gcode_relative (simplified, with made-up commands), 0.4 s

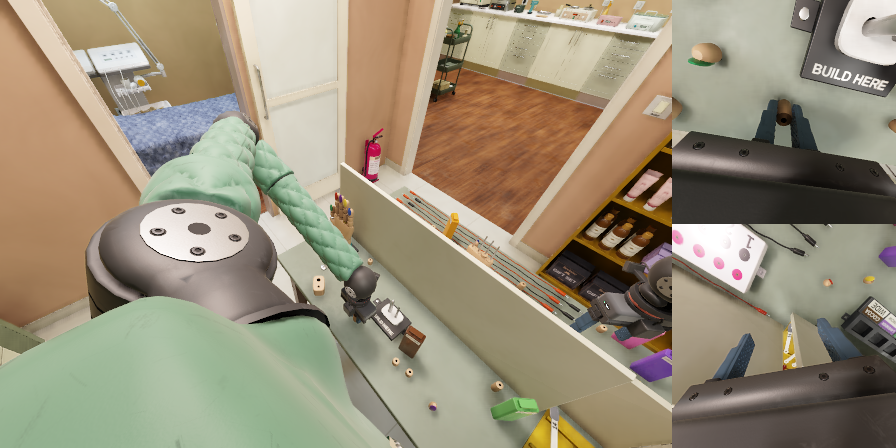R 716 -95 1082, 0 0 -100, 71 -71 0, 84. L 389 332 845, 0 0 -100, 0 -100 0, 19. Base. Head 53 46. Camera 112 67 1676, 41 55 -72, 80 -60 -1

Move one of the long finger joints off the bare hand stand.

T2 G91 G1 X0.5 Y0.0 Z-0.2 A-0.1 B0.1 C0.0 S77.5
